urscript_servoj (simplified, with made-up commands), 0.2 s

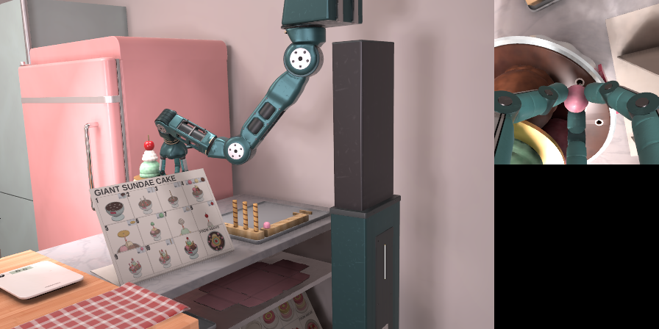R joints -22 32 86 -45 -99 -118, 566 97 217, 9 -7 -99, -56 82 -11, 18, tips 0 -18 152, 15 9 153, -15 8 153. Torso joints 831. Base. Camera -756 1314 563, 62 -76 -16, -78 -63 -4
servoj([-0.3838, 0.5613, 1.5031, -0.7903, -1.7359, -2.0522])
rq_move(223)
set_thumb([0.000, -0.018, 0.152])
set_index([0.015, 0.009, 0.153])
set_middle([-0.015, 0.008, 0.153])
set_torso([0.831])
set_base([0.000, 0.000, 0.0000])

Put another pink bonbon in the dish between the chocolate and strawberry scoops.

servoj([-0.3839, 0.5545, 1.4909, -0.7879, -1.7223, -2.0382])
rq_move(249)
set_thumb([0.000, -0.014, 0.150])
set_index([0.006, 0.003, 0.149])
set_middle([-0.006, 0.003, 0.149])
set_base([0.000, 0.000, -0.0003])
